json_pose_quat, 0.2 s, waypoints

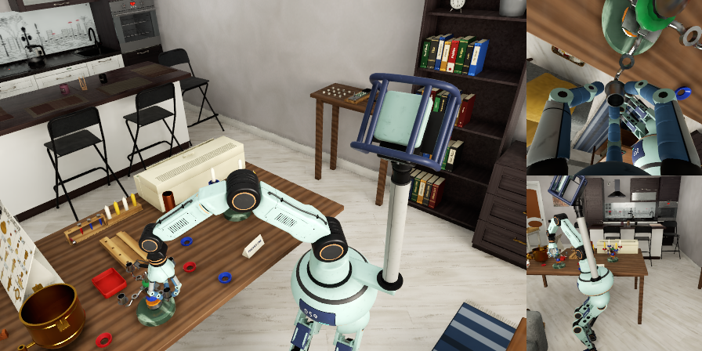R 325 -457 181, 0 0 -100, -98 22 0, 35, tips 0 -26 146, 22 13 147, -22 13 147. Base. Camera 927 393 1230, -71 -48 -52, -53 85 -6
{"arm": {"position": [0.325, -0.457, 0.181], "rotation": [0.003, 0.625, -0.781, 0.001], "gripper": 0.035, "thumb": [0.000, -0.026, 0.146], "index": [0.022, 0.013, 0.147], "middle": [-0.022, 0.013, 0.147]}, "base": [0.000, 0.000, 0.000]}

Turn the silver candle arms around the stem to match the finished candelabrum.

{"arm": {"position": [0.325, -0.456, 0.178], "rotation": [0.004, 0.619, -0.786, 0.004], "thumb": [0.000, -0.025, 0.147], "index": [0.022, 0.012, 0.147]}}
